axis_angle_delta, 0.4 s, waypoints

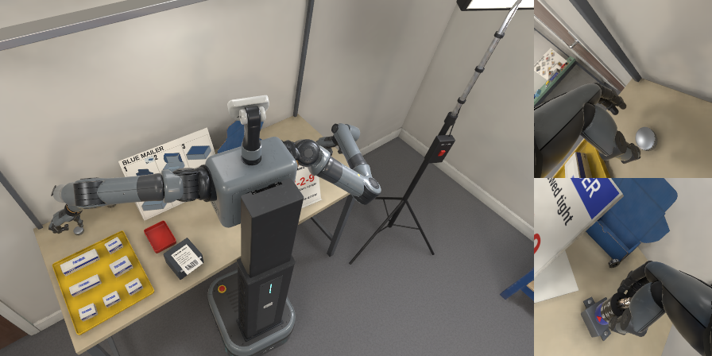R 279 -500 977, 0 -1 -100, 80 60 -1, 41, tips 16 14 124, 26 73 125, 6 71 125, -14 43 56. L 401 683 924, 0 0 -100, -20 -98 0, 71, tips 17 -3 124, 28 -90 125, 6 -90 125, -13 -40 66. Base. Camera -695 363 2290, 56 -32 -76, -44 -89 5

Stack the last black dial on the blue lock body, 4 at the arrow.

right position: 0.0 0.0 0.0; gripper: 7.3; thumb: 0.0 -1.3 0.0; index: 0.1 1.8 0.0; middle: 0.0 1.9 0.0; ring: 0.0 -0.3 0.9
left position: 0.0 0.0 0.0; gripper: 7.1; thumb: 0.0 0.1 0.0; index: 0.0 0.0 -0.1; middle: 0.0 0.0 0.0; ring: 0.0 0.0 0.0
base: 0.0 0.0 0.0
